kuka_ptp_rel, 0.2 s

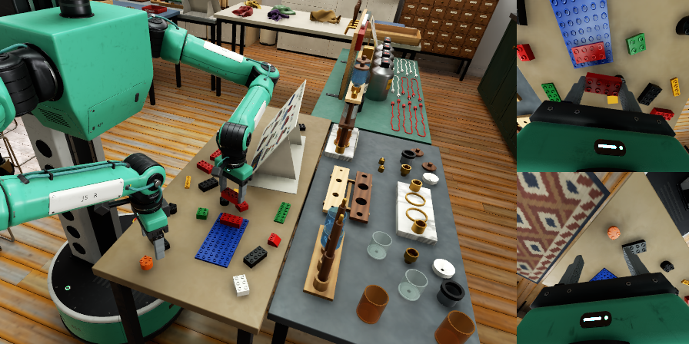R joints 92 58 -113 130 76 -74 16, 417 -250 833, 0 -1 -100, -85 53 0, 77. L joints 71 25 -91 107 -109 87 -22, 490 41 798, -1 1 -100, -97 25 1, 62. Torso joints 596. Base. Camera 824 -684 1475, -27 76 -59, 92 38 8

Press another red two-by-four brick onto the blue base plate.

L: PTP_REL {A1 -0.36, A2 -6.03, A3 1.12, A4 -5.96, A5 -0.09, A6 0.90, A7 7.82}
L: GRIP(52.4)
